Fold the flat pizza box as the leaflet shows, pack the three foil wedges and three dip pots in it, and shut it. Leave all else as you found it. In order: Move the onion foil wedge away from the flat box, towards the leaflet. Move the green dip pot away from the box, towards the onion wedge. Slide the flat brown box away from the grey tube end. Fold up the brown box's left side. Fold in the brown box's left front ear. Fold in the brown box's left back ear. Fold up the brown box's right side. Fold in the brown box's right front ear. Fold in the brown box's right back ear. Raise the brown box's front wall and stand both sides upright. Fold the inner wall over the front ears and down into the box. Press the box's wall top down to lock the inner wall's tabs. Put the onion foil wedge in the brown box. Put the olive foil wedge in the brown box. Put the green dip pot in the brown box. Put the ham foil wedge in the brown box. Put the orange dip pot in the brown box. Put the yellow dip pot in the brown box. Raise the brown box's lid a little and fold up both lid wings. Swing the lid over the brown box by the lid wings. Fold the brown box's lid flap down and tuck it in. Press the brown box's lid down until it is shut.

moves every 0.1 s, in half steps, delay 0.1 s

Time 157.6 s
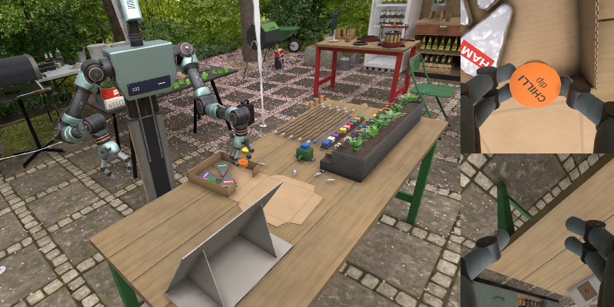C529 R369671533528594482595475518058t500462646i512537647m488537647e293642589 L503686566500600500580500560042t500529645i512470646m488470647e461636633

L504562506
L502558504
L502540502
L500532502
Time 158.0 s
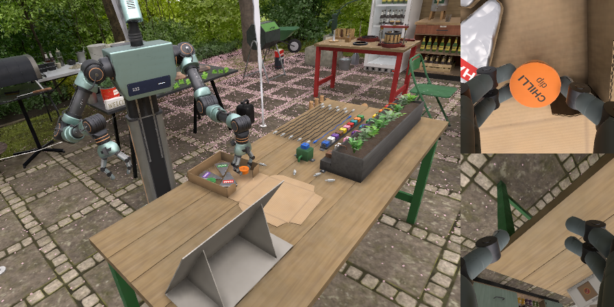C529 R369671533528594482595475518058t500462646i512537647m488537647e293642589 L503697566500600500580500560042t500529645i512470646m488470647e461636634

L500526502
L498514502
hold
L500498502
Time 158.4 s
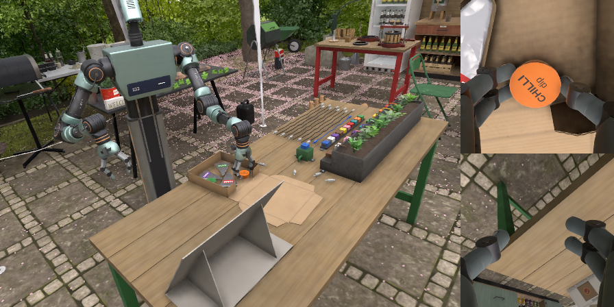C529 R369671533528594482595475518058t500462646i512537647m488537647e293642589 L503702566500600500580500560042t500529645i512470646m488470647e461636634

hold
Lt500494499i500505499m500505499
L500500502t500498500i500502500m500502500
Lt500501500i500499500m500499500
L498494502498500500500t500502500i500498500m500498500
L498484502t500503500i500496500m500496500
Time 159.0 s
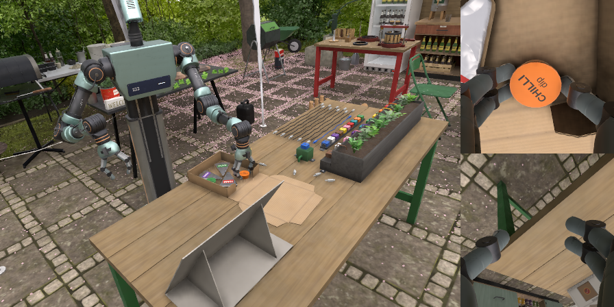C529 R369671533528594482595475518058t500462646i512537647m488537647e293642589 L503702566500600500580500560044t500531645i512469647m488469647e461636634

L500458504t500504500i500496500m500495500
L500432506t500512500i500488500m500489500
L501426514500506500500t500516500i500485500m500485500
L501438530502514500500t500514500
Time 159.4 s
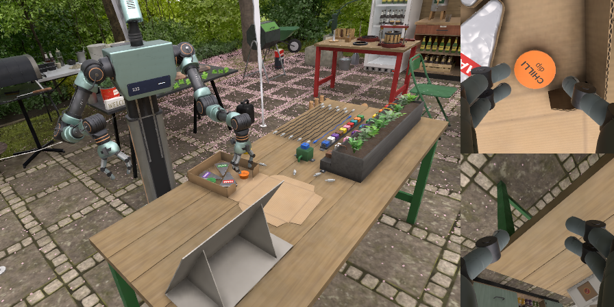C529 R369671533528594482595475518058t500462646i512537647m488537647e293642589 L503692567500600499580500560059t500538646i512462647m488462647e461637635

L503462558502526500500
L506478584500540500500
L506494602500548502500
L509500612500552502500
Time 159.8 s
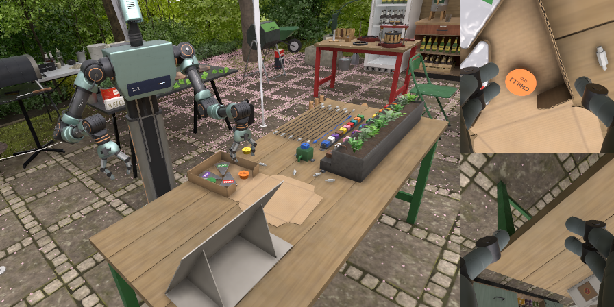C529 R369671533528594482595475518058t500462646i512537647m488537647e293642589 L504684580500600499592500539079t500549645i512452647m488452647e461643643

L509504614502554500500
L507504612502554500500
L507504612500556500500
L507502612500556500500
